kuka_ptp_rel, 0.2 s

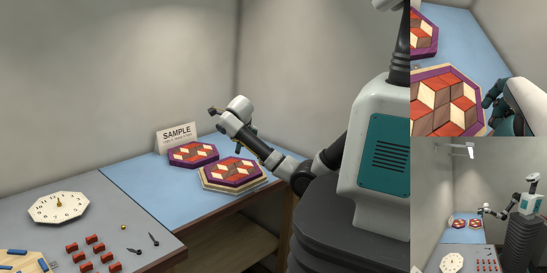R joints 25 3 95 -35 -108 63, 469 -349 155, 0 0 -100, 18 -98 0, 36, tips 15 12 112, 15 82 114, 6 44 74, -10 40 65, -21 39 59. Torso joints 446. Base. Camera -6 782 730, 44 -80 -39, -87 -49 2

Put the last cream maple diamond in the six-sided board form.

PTP_REL {A1 0.26, A2 -0.09, A3 0.01, A4 -0.15, A5 -0.21, A6 -0.18}
GRIP(36.4)
